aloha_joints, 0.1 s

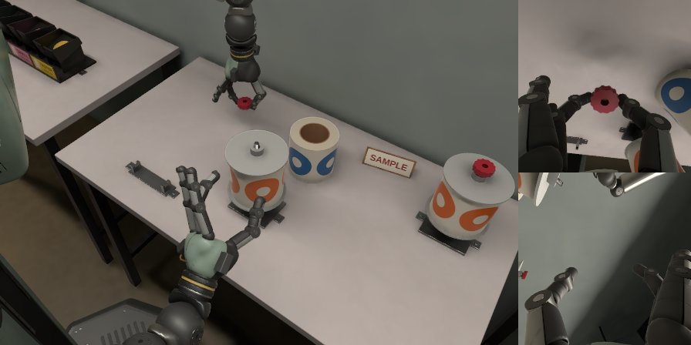R joints -36 27 -8 112 -11 48 -28, 388 -152 1110, 70 57 42, -66 31 68, 84, tips 0 -51 145, 23 99 133, 0 50 147, -23 102 129. L joints 75 34 -101 66 -66 -3 -112, 601 276 923, 1 -2 -100, 59 -81 2, 33, tips 0 26 144, 23 -84 143, 0 -24 146, -23 -82 144. Torso joints 915. Base. Camera 216 -582 1682, 30 59 -75, 90 -45 0
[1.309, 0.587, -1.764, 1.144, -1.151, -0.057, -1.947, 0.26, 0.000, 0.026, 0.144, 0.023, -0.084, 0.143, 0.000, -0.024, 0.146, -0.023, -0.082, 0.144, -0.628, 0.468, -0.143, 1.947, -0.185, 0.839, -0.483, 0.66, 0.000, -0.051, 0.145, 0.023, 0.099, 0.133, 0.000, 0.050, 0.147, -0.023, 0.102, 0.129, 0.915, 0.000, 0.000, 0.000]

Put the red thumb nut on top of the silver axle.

[1.301, 0.597, -1.649, 1.237, -1.261, -0.131, -1.483, 0.14, 0.000, 0.010, 0.140, 0.023, -0.082, 0.143, 0.000, 0.001, 0.137, -0.023, -0.082, 0.144, -0.628, 0.468, -0.143, 1.947, -0.185, 0.838, -0.483, 0.67, 0.000, -0.051, 0.145, 0.023, 0.102, 0.130, 0.000, 0.051, 0.147, -0.023, 0.102, 0.129, 0.915, 0.000, 0.000, 0.001]
